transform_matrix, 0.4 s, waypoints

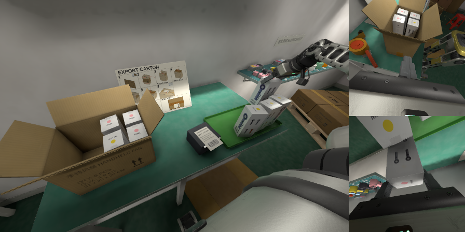R 416 -752 224, 53 -13 -84, 23 97 0, 73. L 423 396 276, 4 -82 -58, -100 -5 0, 0. Base. Head -26 44. Camera 114 -35 523, 65 -31 -69, -43 -90 0
right matrix: -0.818 0.233 0.526 0.416 0.193 0.972 -0.130 -0.752 -0.542 -0.005 -0.840 0.224; gripper: 0.073
left matrix: 0.029 -0.999 0.043 0.423 -0.575 -0.052 -0.816 0.396 0.817 0.000 -0.576 0.276; gripper: 0.000
base: 0.000 0.000 0.000
head: -0.446 0.768

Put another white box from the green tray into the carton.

right matrix: -0.816 0.225 0.532 0.417 0.185 0.974 -0.128 -0.748 -0.547 -0.006 -0.837 0.348; gripper: 0.072
left matrix: 0.030 -0.999 0.042 0.424 -0.575 -0.052 -0.816 0.396 0.817 0.000 -0.576 0.275
